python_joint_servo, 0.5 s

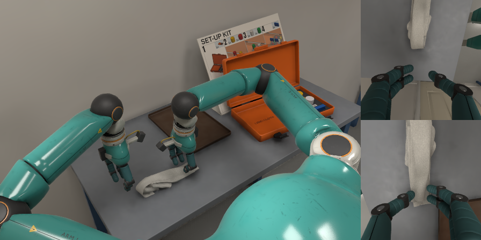R joints 122 51 -67 116 94 -96 98, 442 -39 43, 13 0 -99, 99 -9 13, 23, tips 0 -21 145, 12 20 147, -12 20 146. L joints 125 71 -67 114 -71 99 -109, 451 154 99, 0 0 -100, -100 6 0, 30, tips 0 24 145, 12 -23 147, -12 -23 147. Torso joints 330. Base. Camera -138 377 744, 65 -47 -60, -62 -79 -5
right.servo_j([2.124, 0.884, -1.173, 2.025, 1.643, -1.682, 1.709])
right.gripper.move(0.023)
right.move_thumb(0.000, -0.021, 0.145)
right.move_index(0.012, 0.020, 0.147)
right.move_middle(-0.012, 0.020, 0.146)
left.servo_j([2.185, 1.234, -1.170, 1.987, -1.234, 1.734, -1.911])
left.gripper.move(0.030)
left.move_thumb(0.000, 0.024, 0.145)
left.move_index(0.012, -0.023, 0.147)
left.move_middle(-0.012, -0.023, 0.147)
torso.move(0.330)
base.move(0.000, 0.000, 0.000)

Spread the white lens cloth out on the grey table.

right.servo_j([2.098, 0.879, -1.190, 2.038, 1.604, -1.663, 1.720])
right.gripper.move(0.018)
right.move_thumb(0.000, -0.018, 0.145)
right.move_index(0.012, 0.016, 0.147)
right.move_middle(-0.012, 0.016, 0.146)
left.move_index(0.012, -0.023, 0.146)
left.move_middle(-0.012, -0.023, 0.146)
